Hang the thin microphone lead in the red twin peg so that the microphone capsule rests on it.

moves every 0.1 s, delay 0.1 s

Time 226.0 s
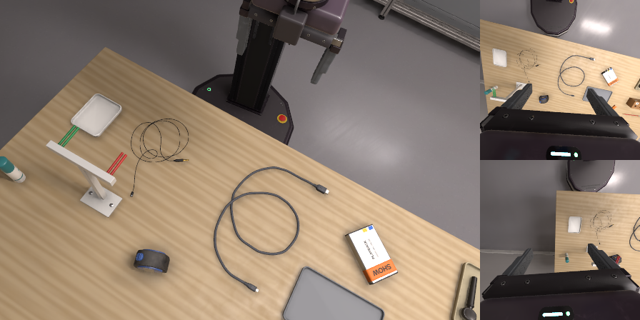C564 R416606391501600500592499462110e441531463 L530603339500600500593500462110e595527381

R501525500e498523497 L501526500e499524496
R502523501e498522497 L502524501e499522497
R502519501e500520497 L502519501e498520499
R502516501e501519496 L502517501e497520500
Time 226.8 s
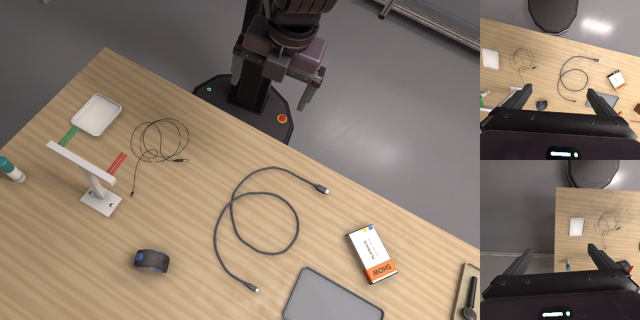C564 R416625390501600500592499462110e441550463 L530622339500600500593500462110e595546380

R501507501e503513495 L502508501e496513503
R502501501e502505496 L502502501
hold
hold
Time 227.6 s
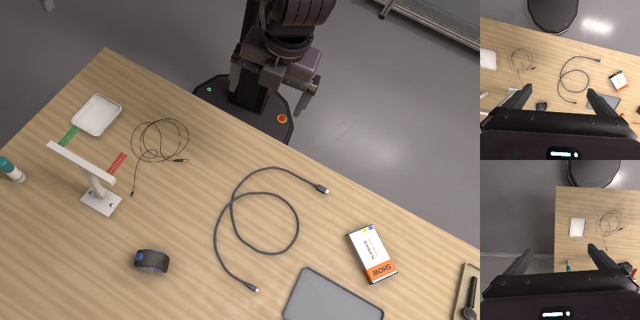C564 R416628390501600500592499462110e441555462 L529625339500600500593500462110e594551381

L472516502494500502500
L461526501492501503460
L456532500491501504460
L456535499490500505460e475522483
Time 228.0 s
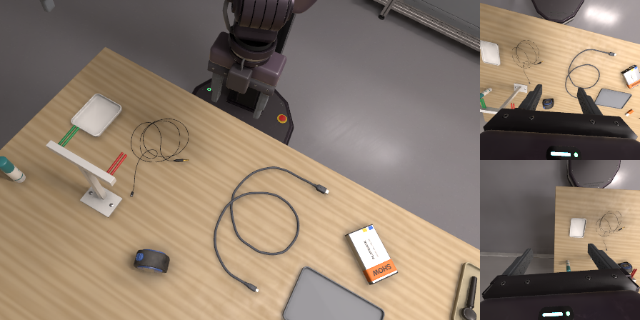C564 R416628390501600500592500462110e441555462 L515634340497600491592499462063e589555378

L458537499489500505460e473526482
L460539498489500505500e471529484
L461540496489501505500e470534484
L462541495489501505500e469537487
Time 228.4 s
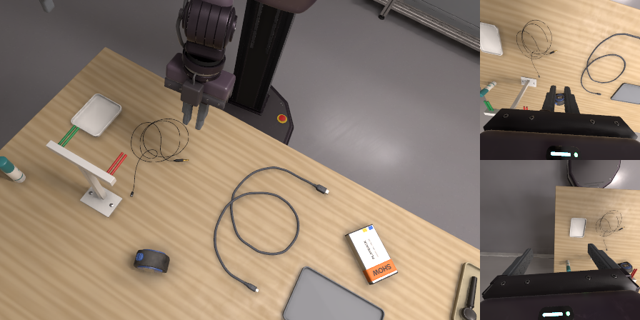C564 R416628390501600500592500462110e441555463 L496651339490596476592500461016e577565371

L463542493489500505500e469540490
L465543491489500505500e469542493
L467543489490501505500e472545495
L470542487491501504500e476552496
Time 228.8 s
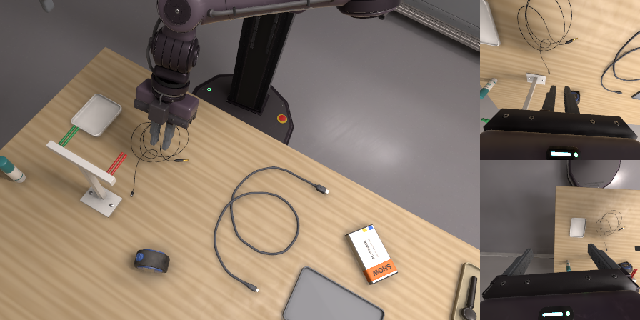C564 R416628390501600500592499462110e441555463 L479670336484591461592500461016e563582367

L474541485491500504500e478553499
L478539484492500503500e482551503
L484533484495501502500e486544504
L490527485497500502500e491535504
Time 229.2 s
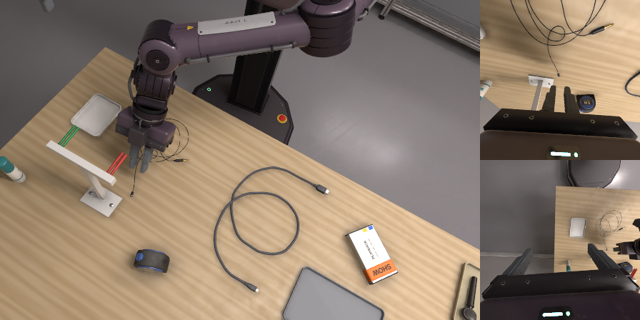C564 R416628390501600500592500462110e441555463 L467687329479585452592500460016e554603366

L495517489498500501500e494525504
L499509493e495514504
L501504497e497506502
Le497504503
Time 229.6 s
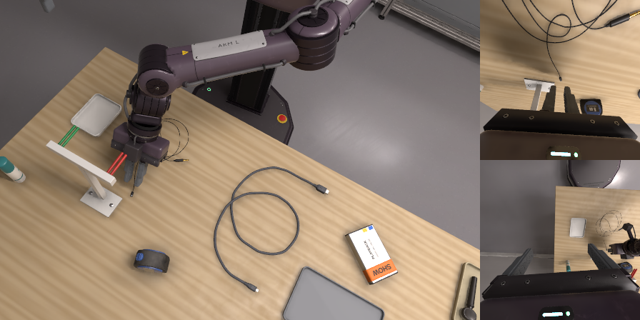C564 R416628390501600500592499462110e442555463 L465695325478584450592500460016e551614368

hold
L502499500
L501500500
L501503498
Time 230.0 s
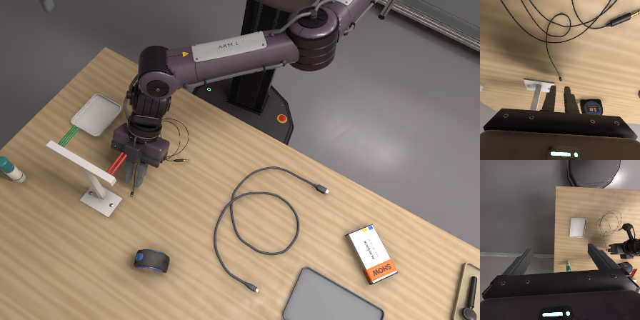C564 R416628390501600500592499462110e441555463 L465695325478584450592500460016e551614368

L500507497499499500500
L499512494499498500500e492515508
L498515492500498501500e492519509
L498514492
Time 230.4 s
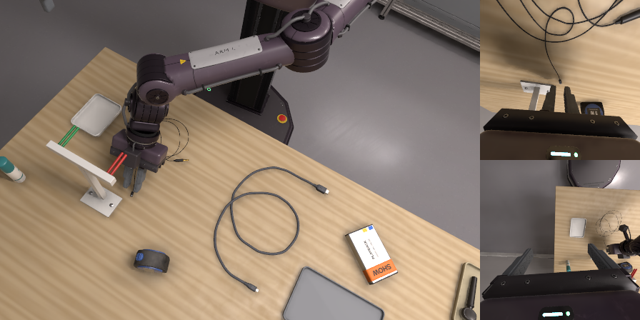C564 R416628390501600500592499462110e441555463 L464699322479584449592500462016e549617369

L499511494500499500500
L500506496
L501503498
hold
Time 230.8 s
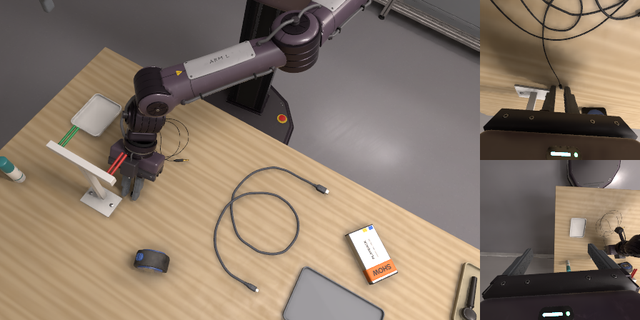C564 R416628390501600500592499462110e441555463 L463704319480584449593500463016e546622373

hold
L502499501500500500491
L502500501
hold
hold
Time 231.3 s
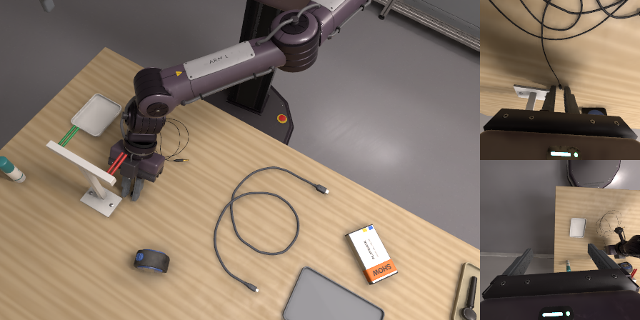C564 R416628390501600500592499462110e441555463 L462704319480584449593500463011e546622373

hold
hold
L502500501500500500497
hold
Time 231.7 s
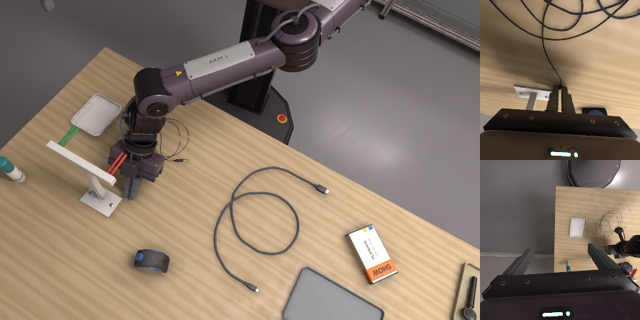C564 R416628390501600500592499462110e441555463 L462704319480584449593500463005e546622373

hold
L503494503499500501508
L504487505498500501500
L507475507497501502500
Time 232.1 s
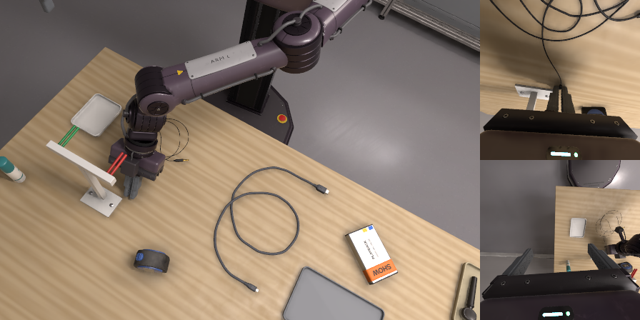C564 R416628390501600500592499462110e441555462 L463702320479583448593500463005e547622372

L508464511495501502500
L509455513493501503500e517476484
L509451514492501504500e516474487
L509448514490501505500e516475490
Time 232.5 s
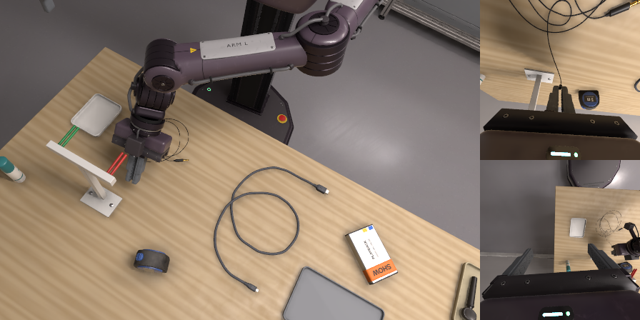C564 R416628390501600500592499462110e441555463 L466686325475577442592501461005e555614365

L509448513489501506500e514476492
L509448511487502506500
L508448510485502507500
L507449510483502508500
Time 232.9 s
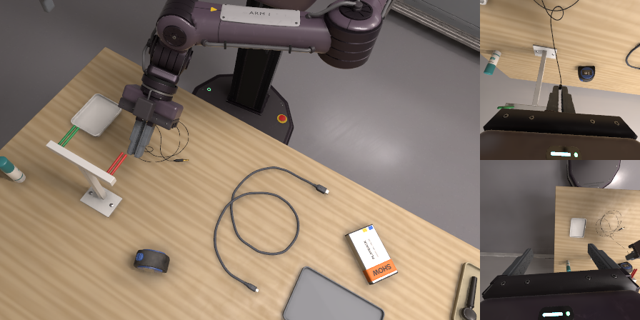C564 R416628390501600500592499462110e441555463 L469664330466563430591502458005e563603361

L506450509481502509500
R501499501 L506455508479502510500e508499497
L505461506478503510500e510510494
L503472501476503511500e512508494
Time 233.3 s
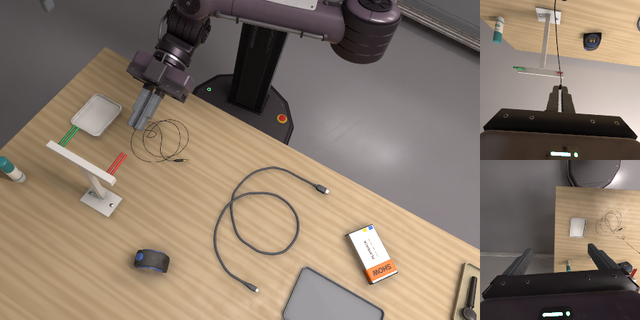C564 R416628391501600500592499462110e441555463 L471643334456535417589503454005e567598359

L501485498475502512500e505494499
L499506496479501510500e492483507
L497522493484501507500e479482513
L496525491491501504500e478490512
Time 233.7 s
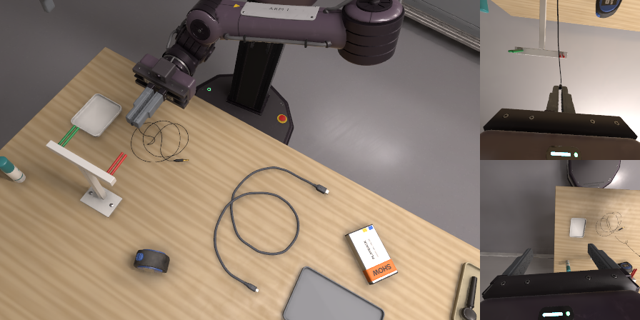C564 R416628390500600500592500462110e441555462 L471641332451500413587501451005e569598359

L496522491e485498508
L498515493500501500500e492500504
L500508496e496501502
L501503498e497501501
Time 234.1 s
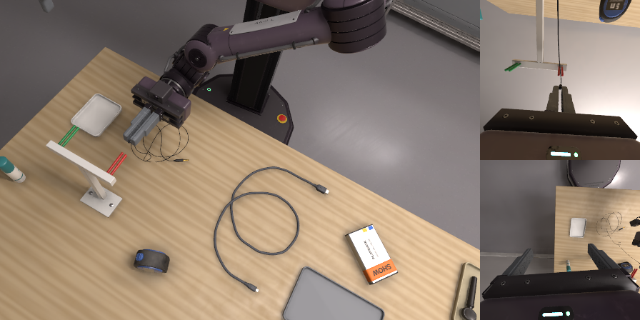C564 R416628390501600500592499462110e441555463 L469649328450494413587500450005e563595362

L501500500
hold
hold
hold
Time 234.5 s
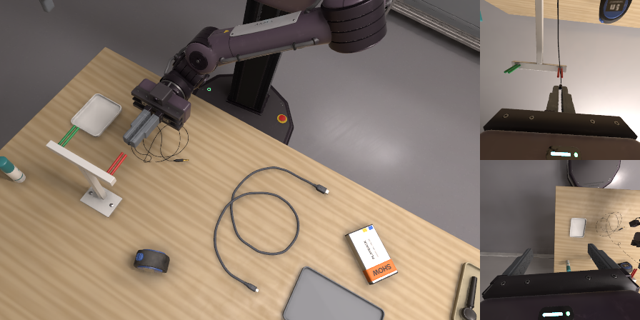C564 R416628390501600500592499462110e441555463 L469650328450494414587500450005e562596362

hold
L502499501
L503499501
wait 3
L500499500
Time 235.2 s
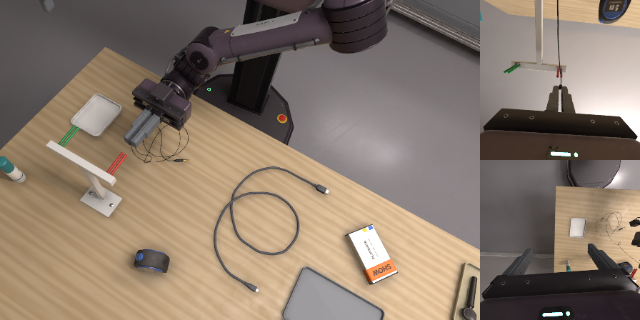C564 R416628390501600500592499462110e441555462 L469650328450494414587500450005e563595362

L498499498
L496500495
L495500493e497502500
L496499494
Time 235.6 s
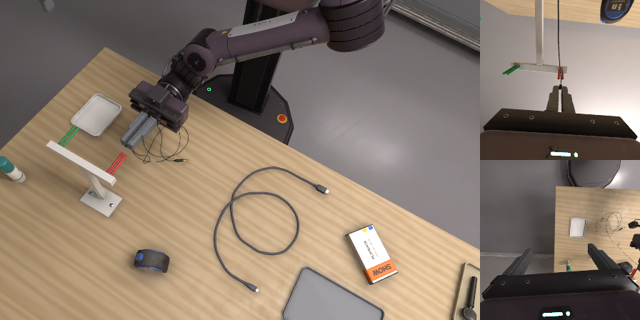C564 R416628390501600500592499462110e441555462 L467650326450494414587500450005e562595363

L499500495
hold
hold
hold
L501499498
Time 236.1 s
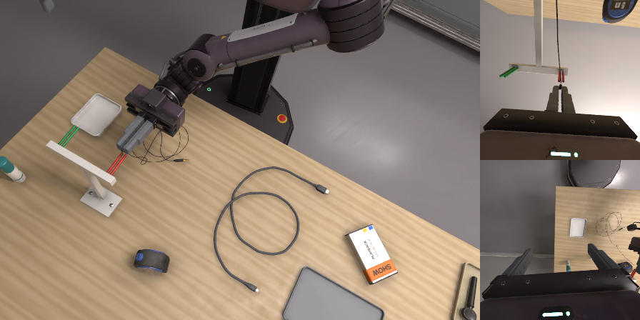C564 R416628390501600500592499462110e441555463 L466650324450494414587500450005e561596363

L500499496
L498499495e499503500
L497500494e500505499
L497500492
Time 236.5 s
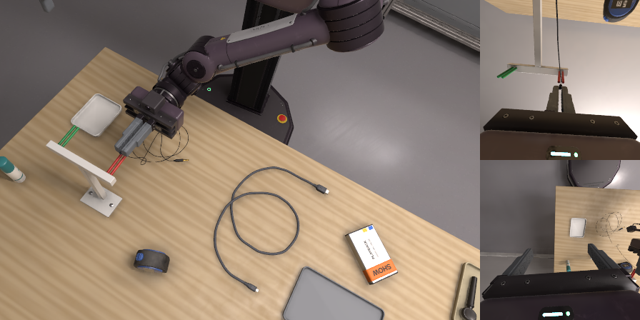C564 R416628390501600500592499462110e441555463 L465650323450494413587500450005e561596363

L497500492
L497500493
L497501493
L498502495
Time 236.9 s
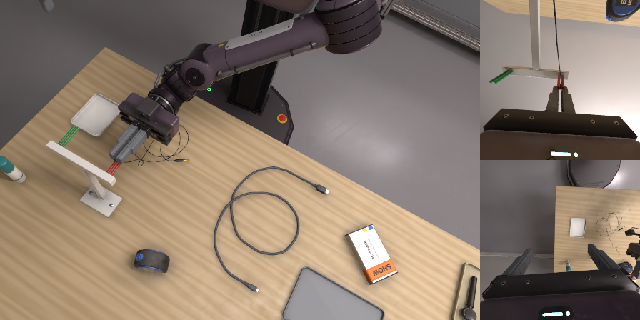C564 R416628390501600500592500462110e441555463 L463651319450494413587500450005e560597363

L499501497
L500500499
hold
L502499500
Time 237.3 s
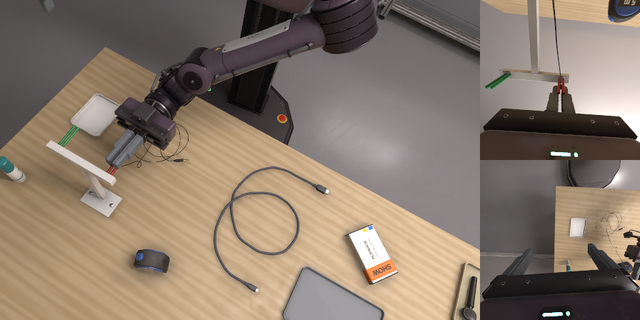C564 R416628390501600500592499462110e441555463 L462652317450494414587500450005e559598364

hold
hold
hold
L501499501500500500521
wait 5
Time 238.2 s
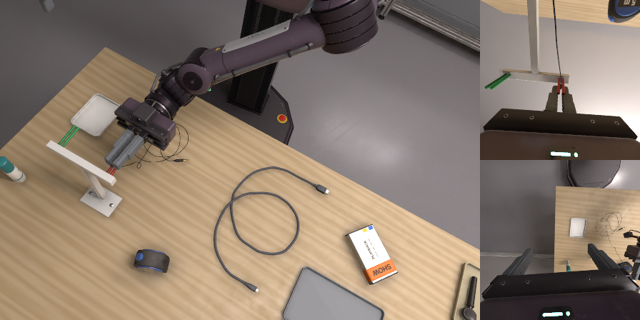C564 R416628390501600500592499462110e441555463 L462652317450494414587500450015e559598364

hold
hold
L503497503
L505494507
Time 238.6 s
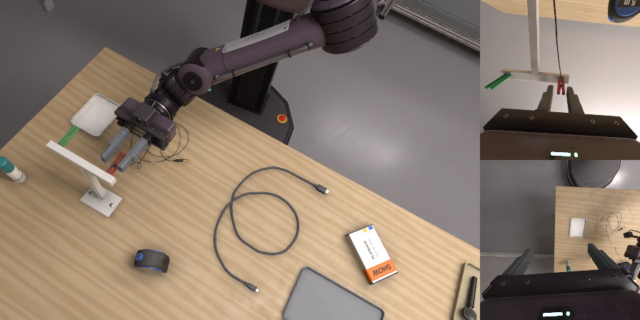C564 R416628390501600500592499462110e441555463 L462652317450494414587500450026e559598364

L509489514
L514485523
L518484528500500500518
L519484531
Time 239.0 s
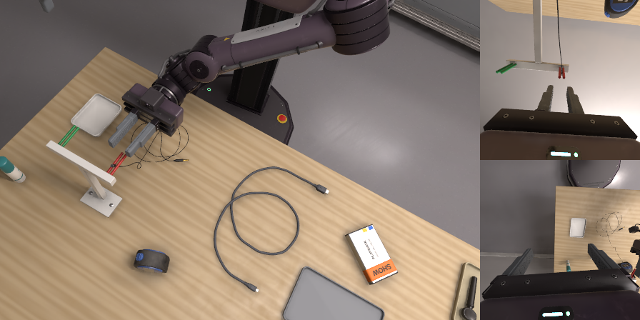C564 R416628390501600500592499462110e441555463 L466647325450495414586500450026e564596362

L518486531
L516489528
L513492522
L509494514
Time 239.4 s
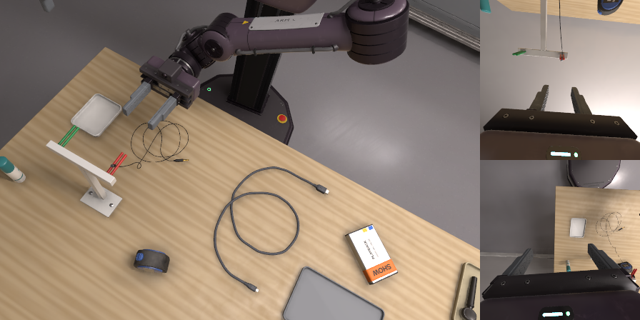C564 R416628390501600500592499462110e441555463 L473642337450495414586500450044e572596358

L506496508
hold
hold
hold
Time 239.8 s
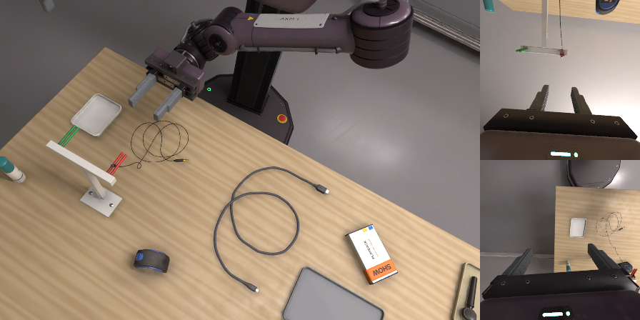C564 R416628390501600500592499462110e441555462 L475640340450495414587500450044e574598357

hold
hold
hold
hold
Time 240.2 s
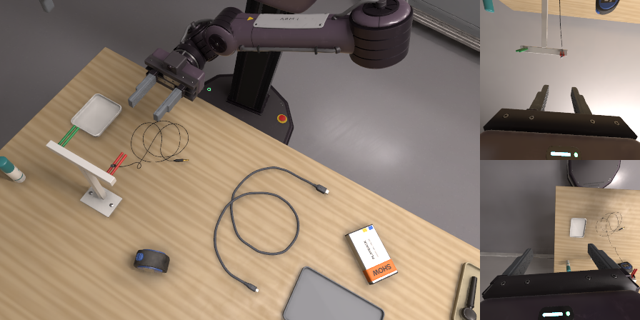C564 R416628390501600500592499462110e441555462 L475640340450495414587500450044e573598357

hold
hold
hold
hold
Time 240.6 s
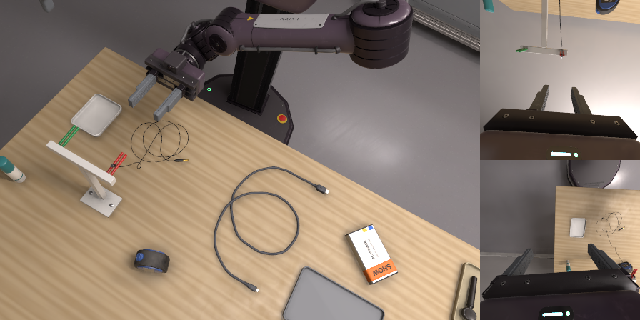C564 R416628390501600500592499462110e441555462 L475640340450495414587500450044e573598357

done
